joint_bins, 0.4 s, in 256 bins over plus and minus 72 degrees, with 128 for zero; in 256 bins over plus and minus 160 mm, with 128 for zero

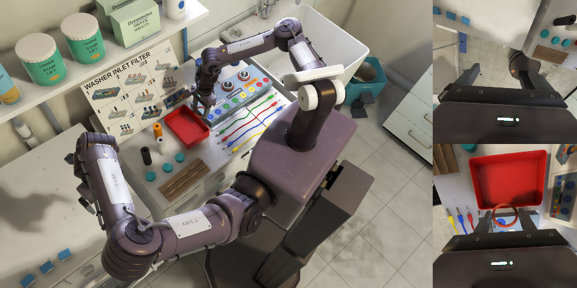R joints 90 40 -113 88 -58 6 60, 523 -179 105, 4 17 -98, 98 -20 0, 59. L joints -22 128 21 109 -72 30 129, 438 368 326, 0 0 -100, 0 -100 0, 110. Torso joints 851. Base. Camera -34 510 1320, 28 -43 -86, -79 -61 5

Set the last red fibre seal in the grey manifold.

132 135 120 110 130 142 106 131 128 128 128 128 128 128 128 255 128 128 128 128
